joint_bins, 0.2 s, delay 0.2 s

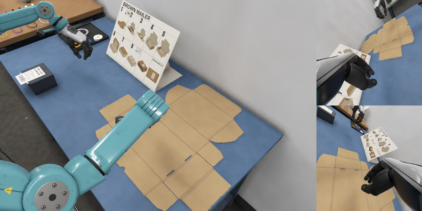R joints 46 31 -29 67 68 -67 -43, 578 -251 975, 3 4 -100, 64 77 5, 13, tips 16 30 124, 21 57 126, 4 59 125. L joints 47 31 -35 71 67 -64 -36, 575 220 976, 3 -4 -100, -65 76 -5, 13, tips 15 -30 124, 21 -57 126, 4 -59 125. Torso joints 423. Base. Camera 278 -662 1597, 43 53 -73, 77 -63 0

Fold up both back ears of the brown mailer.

128 128 128 129 127 128 129 7 127 130 128 128 128 128 128 128 128 128 128 128 128 129 128 127 8 128 126 128 128 128 128 128 128 128 128 151 90 129
